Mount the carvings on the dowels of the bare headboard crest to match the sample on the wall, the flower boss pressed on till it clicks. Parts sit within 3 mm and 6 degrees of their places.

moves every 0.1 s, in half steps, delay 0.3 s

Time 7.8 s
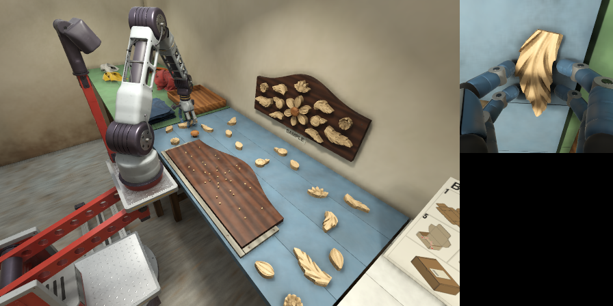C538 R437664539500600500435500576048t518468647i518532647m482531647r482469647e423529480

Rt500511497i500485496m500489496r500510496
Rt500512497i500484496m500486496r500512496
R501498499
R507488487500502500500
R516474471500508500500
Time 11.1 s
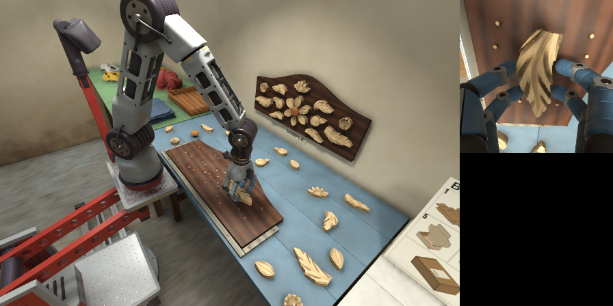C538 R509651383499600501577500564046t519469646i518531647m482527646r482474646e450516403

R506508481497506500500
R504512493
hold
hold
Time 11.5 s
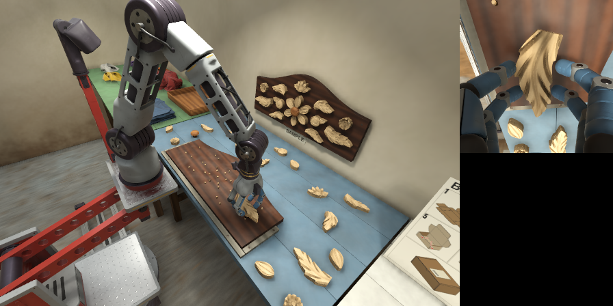C538 R514651369499600500584501554046t519469646i518531647m482527646r482474646e455520396

hold
R499500499
R494500497
R493502496
R497506497
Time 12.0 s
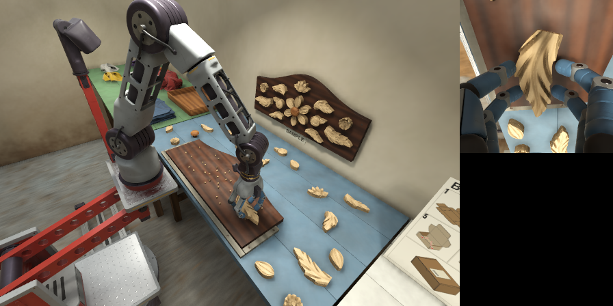C538 R514653369500600500585500553046t519469646i518531647m482527646r482474646e456520395

R499510499
R500512500
R500512500
R500512500
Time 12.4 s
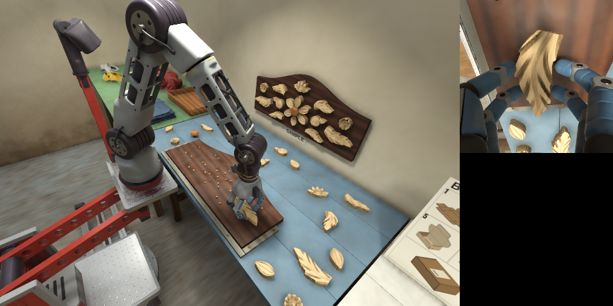C538 R513653368500600500585500553046t519469646i518531647m482527646r482474646e456520395

R500510500
R500510500
R500512500
R499512501
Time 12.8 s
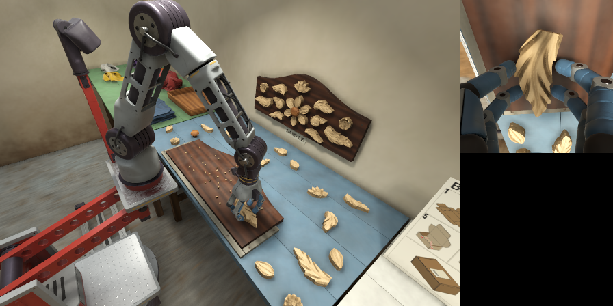C538 R513656368500600500585500553046t519469646i518531647m482527646r482474646e458521394

R499512501
R500500500
hold
hold
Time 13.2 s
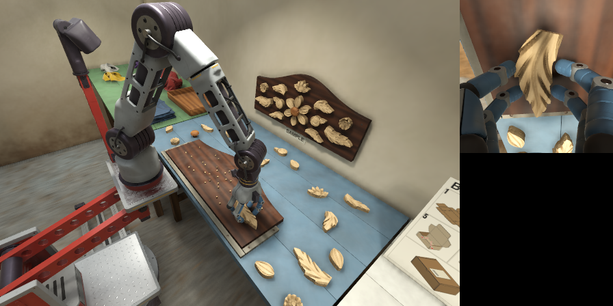C538 R513658368500600500585500553046t519469646i518531646m482527646r482474646e459522393

hold
hold
hold
hold
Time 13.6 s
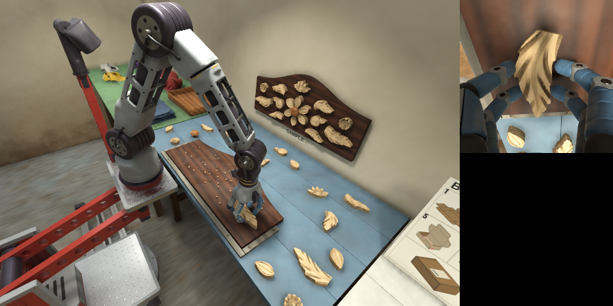C538 R513658368500600500585500553046t519469646i518531646m482527646r482474646e459522393

R499500499501502501500
R497500497503502500500
R499502499
R500504500
R500506500
R500506500
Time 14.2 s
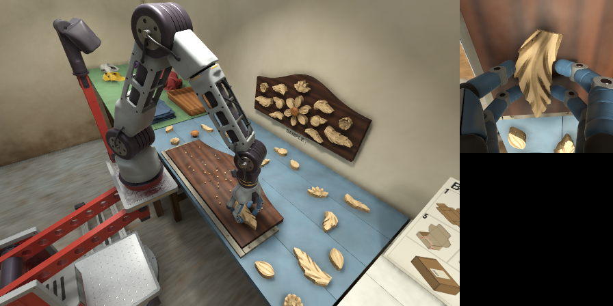C538 R513658368500600501585500553046t519469646i518531646m482527646r482474646e459522393

R500508500
R500508500
hold
hold
